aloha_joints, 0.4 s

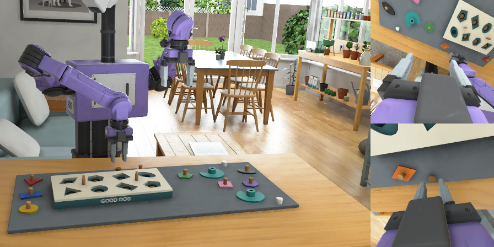R joints 123 28 52 113 -49 -72 98, 431 -88 65, 0 0 -100, -12 -99 0, 34. L joints 150 5 37 65 16 -112 67, 531 95 367, 0 0 -100, 0 -100 0, 94. Torso joints 804. Base. Camera 1970 -671 658, -84 47 -26, 48 88 5
[2.613, 0.083, 0.638, 1.134, 0.275, -1.962, 1.169, 1.00, 2.140, 0.480, 0.910, 1.978, -0.862, -1.259, 1.704, 0.36, 0.804, 0.000, 0.000, 0.000]

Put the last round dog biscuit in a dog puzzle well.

[2.613, 0.084, 0.638, 1.135, 0.275, -1.961, 1.168, 1.00, 2.134, 0.474, 0.900, 1.980, -0.875, -1.239, 1.720, 0.36, 0.804, 0.000, 0.000, 0.000]
